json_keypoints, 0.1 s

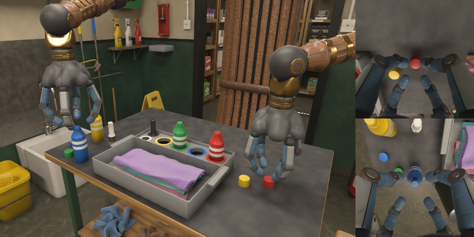R 833 -256 149, 0 0 -100, 71 70 0, 68, tips 0 -44 179, 44 0 179, 0 44 178, -43 0 178. L 621 289 56, 0 0 -100, -70 71 0, 39, tips 0 29 179, 29 0 179, 0 -29 179, -30 0 179. Base. Camera 1231 398 428, -77 -52 -37, -56 83 0
{"right": {"points": [832.9, -256.4, 268.7, 801.8, -286.9, 148.6, 864.2, -225.1, 148.8], "thumb": [0.0, -43.7, 178.9], "index": [43.9, 0.0, 178.8], "middle": [-0.4, 43.7, 178.4], "ring": [-43.5, -0.4, 178.4]}, "left": {"points": [621.3, 289.1, 176.3, 600.4, 309.8, 56.3, 642.0, 267.6, 56.4], "thumb": [0.0, 29.5, 179.2], "index": [29.4, -0.2, 179.2], "middle": [0.0, -29.5, 179.2], "ring": [-30.1, -0.4, 179.2]}, "base": [0.0, 0.0, 0.000]}

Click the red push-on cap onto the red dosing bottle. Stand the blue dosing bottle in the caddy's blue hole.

{"right": {"points": [830.4, -256.6, 257.5, 799.3, -287.2, 137.4, 861.6, -225.4, 137.6], "thumb": [0.0, -43.5, 178.8], "index": [44.3, -0.4, 178.7], "middle": [-0.4, 43.2, 178.3], "ring": [-42.7, -0.4, 178.3]}, "left": {"points": [620.4, 289.7, 169.3, 599.4, 310.4, 49.3, 641.1, 268.1, 49.4], "thumb": [0.0, 29.4, 179.2], "index": [29.3, -0.2, 179.2], "middle": [0.0, -29.3, 179.5], "ring": [-30.4, -0.3, 179.3]}, "base": [0.2, 0.0, 0.000]}
